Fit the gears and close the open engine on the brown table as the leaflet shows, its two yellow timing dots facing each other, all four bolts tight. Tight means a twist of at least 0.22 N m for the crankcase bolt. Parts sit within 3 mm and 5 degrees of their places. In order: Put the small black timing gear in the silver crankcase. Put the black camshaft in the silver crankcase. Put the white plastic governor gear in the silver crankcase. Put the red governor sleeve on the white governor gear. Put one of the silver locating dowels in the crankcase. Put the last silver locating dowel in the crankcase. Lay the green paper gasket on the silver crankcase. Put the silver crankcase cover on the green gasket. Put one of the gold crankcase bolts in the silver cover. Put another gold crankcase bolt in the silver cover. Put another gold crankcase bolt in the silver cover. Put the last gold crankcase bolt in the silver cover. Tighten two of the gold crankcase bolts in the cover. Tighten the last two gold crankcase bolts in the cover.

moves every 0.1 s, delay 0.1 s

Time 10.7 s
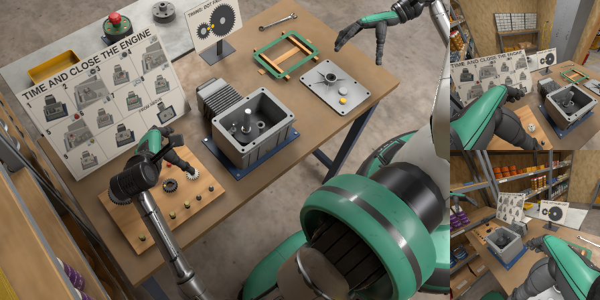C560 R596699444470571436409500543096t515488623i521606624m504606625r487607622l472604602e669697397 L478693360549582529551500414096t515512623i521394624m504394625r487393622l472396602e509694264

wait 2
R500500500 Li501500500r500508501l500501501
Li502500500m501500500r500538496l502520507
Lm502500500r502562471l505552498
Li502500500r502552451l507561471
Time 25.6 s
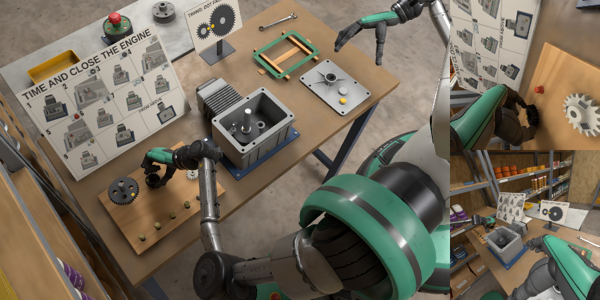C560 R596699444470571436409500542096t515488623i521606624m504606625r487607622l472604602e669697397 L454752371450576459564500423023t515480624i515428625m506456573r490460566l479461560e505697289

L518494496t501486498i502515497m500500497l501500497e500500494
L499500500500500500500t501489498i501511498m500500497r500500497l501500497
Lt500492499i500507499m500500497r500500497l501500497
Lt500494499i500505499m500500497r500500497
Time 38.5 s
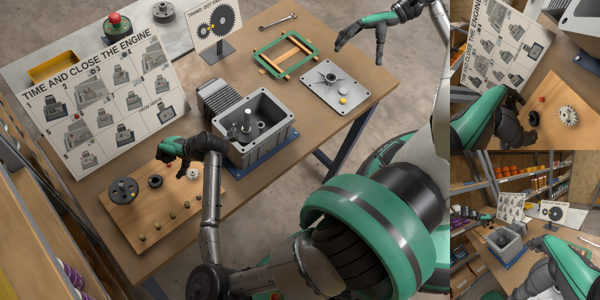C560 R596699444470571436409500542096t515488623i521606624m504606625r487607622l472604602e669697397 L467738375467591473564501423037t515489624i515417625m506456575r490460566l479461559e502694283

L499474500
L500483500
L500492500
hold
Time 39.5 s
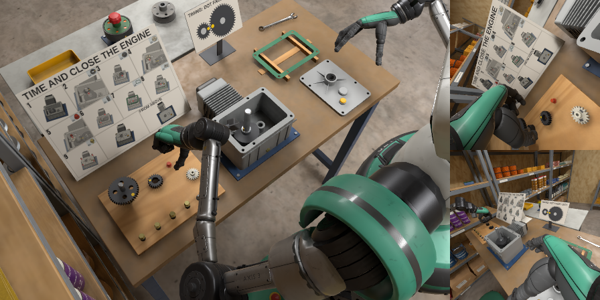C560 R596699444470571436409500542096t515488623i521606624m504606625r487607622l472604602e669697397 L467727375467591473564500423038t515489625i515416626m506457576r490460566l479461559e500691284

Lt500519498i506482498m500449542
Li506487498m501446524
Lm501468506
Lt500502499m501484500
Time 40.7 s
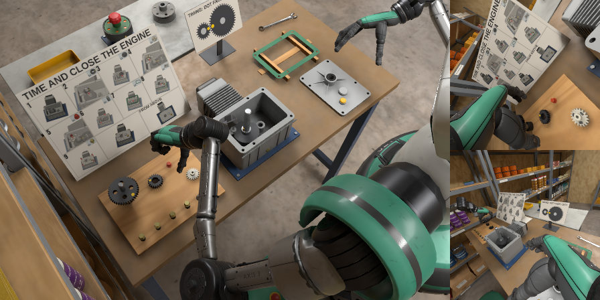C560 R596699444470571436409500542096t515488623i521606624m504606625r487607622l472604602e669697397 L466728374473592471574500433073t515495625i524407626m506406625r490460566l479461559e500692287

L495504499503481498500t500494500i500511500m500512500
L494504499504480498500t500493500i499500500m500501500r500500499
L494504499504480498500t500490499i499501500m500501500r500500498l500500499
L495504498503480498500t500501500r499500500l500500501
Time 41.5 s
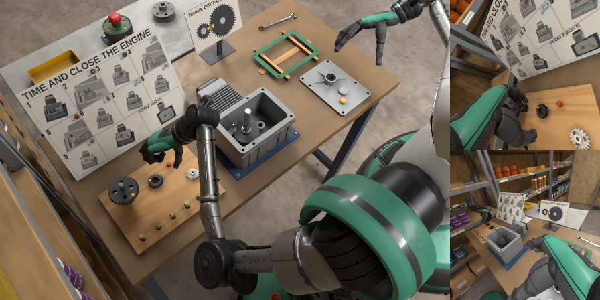C560 R596699444470571436409500542096t515488623i521606624m504606625r487607622l472604602e669697397 L463732373494596472598500479055t515486624i524416626m506417625r490460566l478461560e505696297

L495504498504481500500
L495504498504480500500l501500500
L495504498504481501500
L496504498504484501500
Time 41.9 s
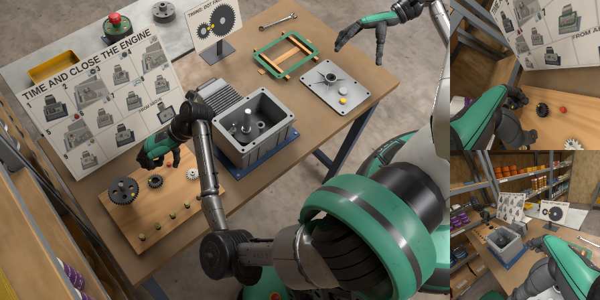C560 R596699444470571436409500542096t515488623i521606624m504606625r487607622l472604602e669697397 L461734372502597478600500509055t515488624i523418626m506418625r490460566l479461560e508698303

L497503498503487501500
L497502498502489500500e500498506
L498502499502489500500
L497504498503486501500
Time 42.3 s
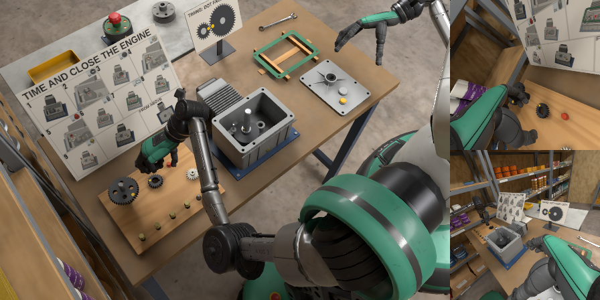C560 R596699444470571436409500542096t515488623i521606624m504606625r487607622l472604602e669697397 L460735372505598482596500526055t515488624i523418626m506418625r490460566l479461560e509698306

L496504498504482501500
L495504497504480502500
L496504498503480502500
L496505498503480502500
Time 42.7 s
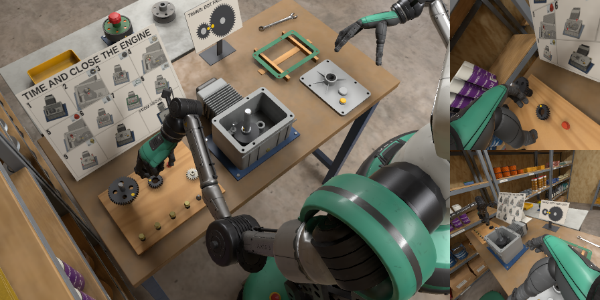C560 R596699444470571436409500542096t515488623i521606624m504606625r487607622l472604602e669697397 L458737371507599489586500551055t515488624i523418626m506418625r490460566l479461560e511698311

L496505498503480502500
L496505497504481503500
L496505497503481504500
L496504498503480503500
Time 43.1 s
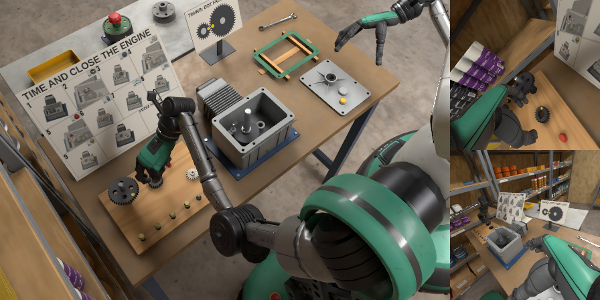C560 R596699444470571436409500542096t515488623i521606624m504606625r487607622l472604602e669697397 L457740370505600495569500572055t515488624i523418626m506418625r490460566l479461560e513697316

L496504498503480503500
L497504498502482503500
L497504498502483504500
L498502499501487503500
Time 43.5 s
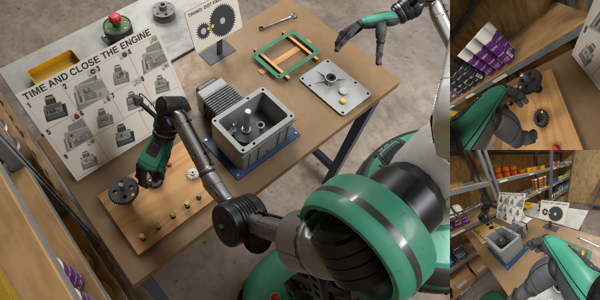C560 R596699444470571436409500542096t515488623i521606624m504606625r487607622l472604602e669697397 L455741370501600500548500588055t515488624i523418626m506418625r490460566l479461560e514695321

L498502499501492502500
hold
L500500499500499500500
hold
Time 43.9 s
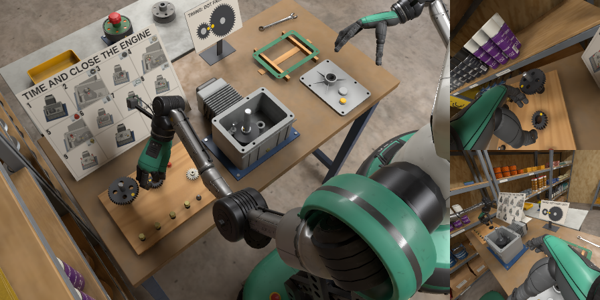C560 R596699444470571436409500542096t515488623i521606624m504606625r487607622l472604602e669697397 L455742369500600500541500591055t515488624i523418626m506418625r490460566l479461560e514694322

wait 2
L499504501
L499509501
L498516501
L498521501
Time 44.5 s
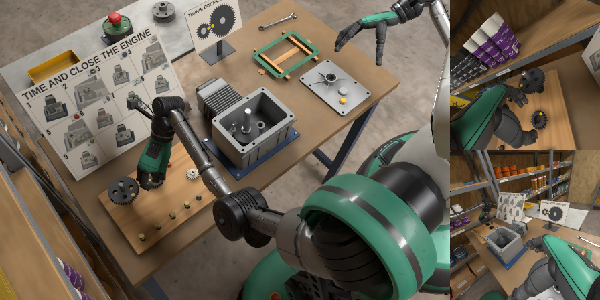C560 R596699444470571436409500542096t515488623i521606624m504606625r487607622l472604602e669697397 L454744370500600500541500591055t515488624i523418626m506418625r490460566l479461560e514694323

L498520501
L498514501
L499506501
hold
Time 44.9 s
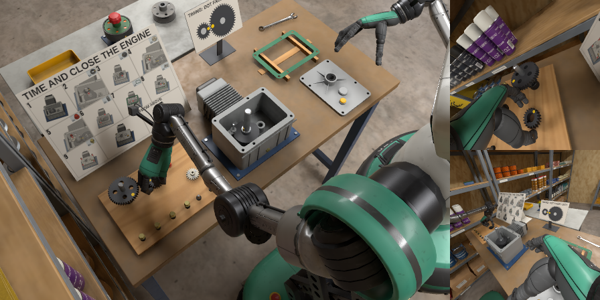C560 R596699444470571436409500542096t515488623i521606624m504606625r487607622l472604602e669697397 L454751370500600500541500591055t515488624i523418626m506418625r490460566l479461560e514693325

hold
hold
L500501500
L500502500
L500504500
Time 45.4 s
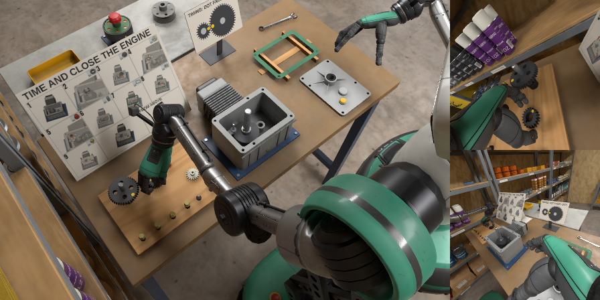C560 R596699444470571436409500542096t515488623i521606624m504606625r487607622l472604602e669697397 L454752370500600500541500591055t515488624i523418626m506418625r490460566l479461560e514693325

L500505500
L500506499
L500506500
L500505500500501500500
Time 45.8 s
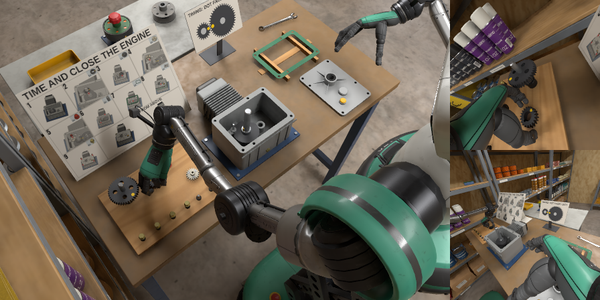C560 R596699444470571436409500542096t515488623i521606624m504606625r487607622l472604602e669697397 L454754370500600500541500591055t515488624i523418626m506418625r490460566l479461560e514693326

L500503500
hold
hold
L500500499
L500499499t500498500i500503500m500503500
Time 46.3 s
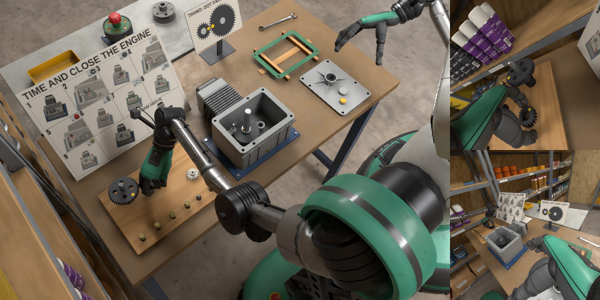C560 R596699444470571436409500542096t515488623i521606624m504606625r487607622l472604602e669697397 L454755370500600500542500591055t515488624i523418626m506418625r490460566l479461560e515693326

Lt500495500i500505500m500505500
L499498500m500505500
Lt500496500i500505500m500505500
L500499500t500496500i500506500m500505500
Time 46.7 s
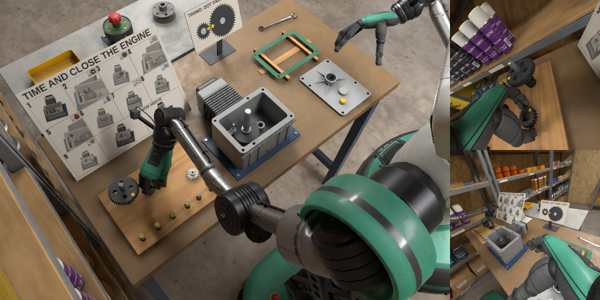C560 R596699444470571436409500542096t515488623i521606624m504606625r487607622l472604602e669697397 L453755370500600500542500591046t515484624i523423626m506423625r490460566l479461560e515693325

Lt500496500i500506500m500505500
Lt500496500i500506500m500505500
Lt500499500i500502500m500501500
L500499500t501490499i500505499m500503499r500500498l500500499
L500498500t501482496i499508498m500507498r500500497l500500497
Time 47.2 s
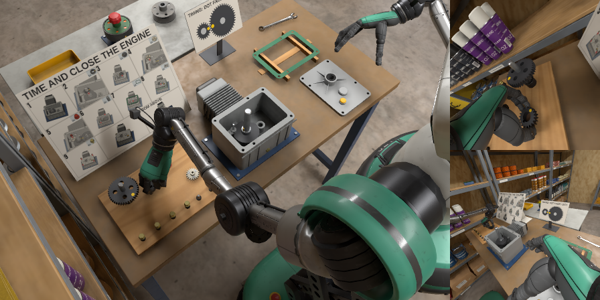C560 R596699444470571436409500542096t515488623i521606624m504606625r487607622l472604602e669697397 L454754370500600500542500591039t515482625i524429626m506428626r490460566l479461560e515693325

L500495500t502477495i499511497m500509497r500500497
L500491500t502479495r500500497l501500497
L501487500t501484497i499510498r500500497
L502483501500502500500r500500497l501499498
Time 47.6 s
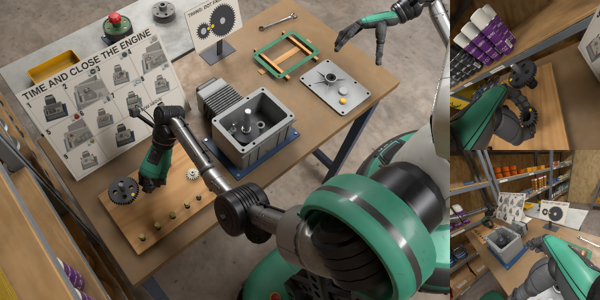C560 R596699444470571436409500542096t515488623i521606624m504606625r487607622l472604602e669697397 L454752370500600500542500591036t515479624i524429626m507428625r490460562l479461556e514693325

L505481503500506500500t502482496i499511498m499509498r500500497l500500498e498505490
L508480505500511500500t502479495i499512497m499510497l500500498
L512480506500515500500t502477494i498513497m499511497r500499497l500500498
L515480507500517499500l500499498
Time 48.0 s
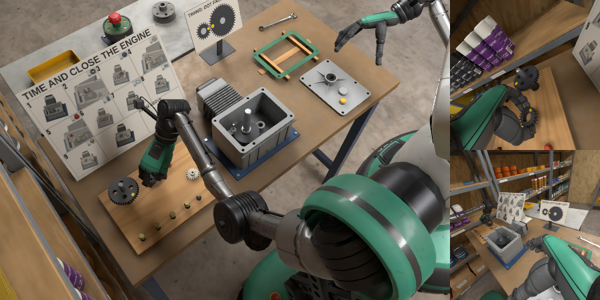C560 R596699444470571436409500542096t515488623i521606624m504606625r487607622l472604602e669697397 L456745372500600500551500586035t515480625i524429626m506429625r491460559l479461553e514695321

L516482508500518500500m500510497
L516482508500519500500i499513497r499499499l500499499
L516482509500520500500
L515482509500520499500
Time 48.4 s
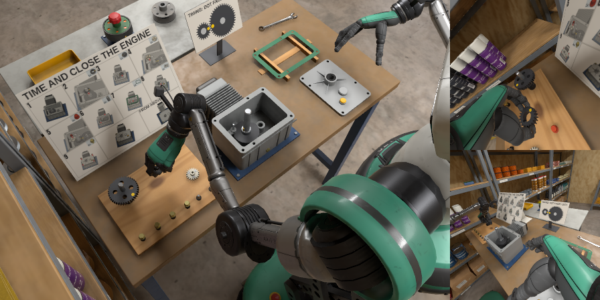C560 R596699444470571436409500542096t515488623i521606624m504606625r487607622l472604602e669697397 L463736375500600500574500567035t515479624i524429626m506429625r490458557l478459552e515699314

L516482509500520499500r500499499l500499499
L516481508500519500500
L517482508500519500500
L516482508499520500500
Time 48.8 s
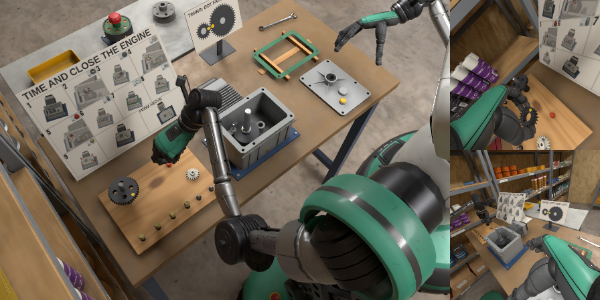C560 R596699444470571436409500542096t515488623i521606624m504606625r487607622l472604602e669697397 L469729379500600500590500544035t515479624i524429626m506429625r490458556l478458551e515701310

L516481509500520500500
L516481509500519500500e493497492
L516482508500519500500
L515482508500519500500
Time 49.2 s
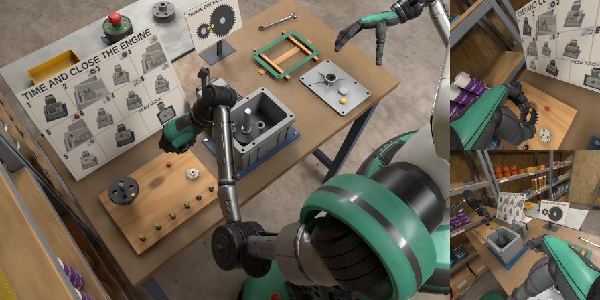C560 R596699444470571436409500542096t515488623i521606624m504606625r487607622l472604602e669697397 L475722382500600500598500521035t515479624i524429626m506429625r490458556l478458551e513700307

L516482508500520499500
L516481509500520499500
L515481509500519500500
L515482508500519500500
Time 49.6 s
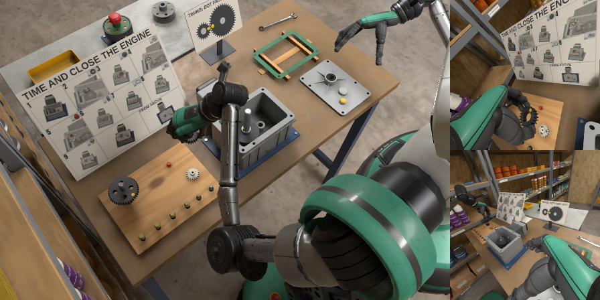C560 R596699444470571436409500542096t515488623i521606624m504606625r487607622l472604602e669697397 L481715386500600500600500494035t515479624i524429626m506429625r490458556l478458551e511699305

L516483509500519500500
L517485509500520499500
L519490510500520499500
L520494511500519500500
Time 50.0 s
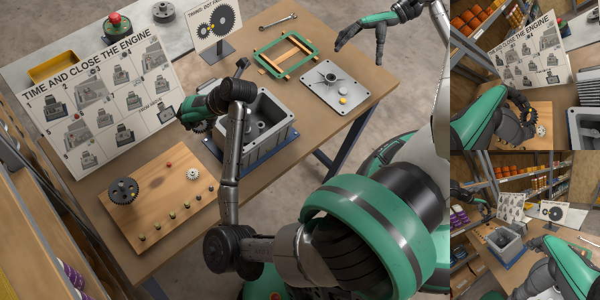C560 R596699444470571436409500542096t515488623i521606624m504606625r487607622l472604602e669697397 L488709390500600499594500467035t515479624i524429626m506429625r490458556l478458551e509698305

L522497511500519500500
L523498512501520500500
L523500512501520500500e497499498
L522500512500519500500
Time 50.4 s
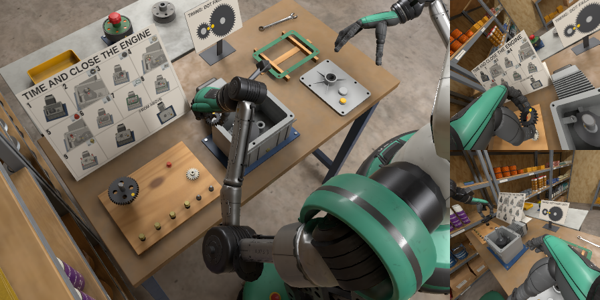C560 R596699444470571436409500542096t515488623i521606624m504606625r487607622l472604602e669697397 L497708395499600500582500442035t515479624i524429626m506429625r490458556l478458551e509698305

L522499512500519499500
L522499512500520499500
L523499512500520500500
L523500512501520500500
